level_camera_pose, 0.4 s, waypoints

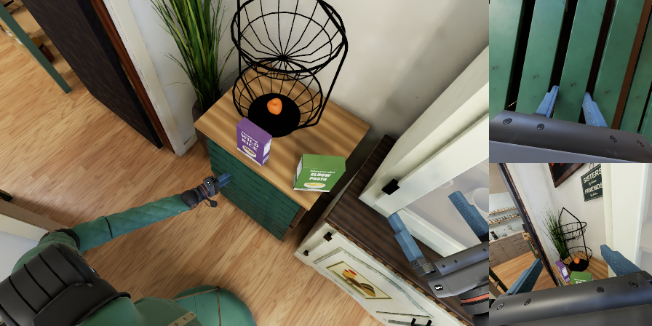R 304 475 134, -32 7 95, 95 2 32, 110. L -70 1248 513, 82 7 56, -5 100 -6, 44. Camera 1731, 0 91 42, 100 0 0
R576619284468507595595502532110 L483812378582507556495600494044

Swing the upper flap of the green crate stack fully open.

L471808364579533552478594474034
